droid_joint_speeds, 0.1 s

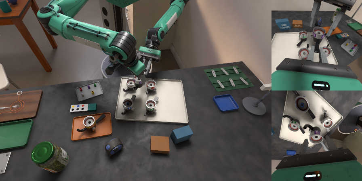R joints 66 69 -64 83 100 -86 -70, 599 -496 157, 5 33 -94, -99 14 0, 63. L joints 69 -19 -91 60 -131 26 24, 574 -427 117, 31 -82 -49, -93 -36 0, 17. Torso joints 583. Camera 902 -853 655, -41 46 -79, 74 67 0

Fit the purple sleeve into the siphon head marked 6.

[0.09, 0.15, 0.03, 0.20, -0.10, -0.20, 0.11, 0.49, 0.00, 0.00, 0.00, 0.00, 0.00, 0.00, 0.00, 1.00, 0.000]
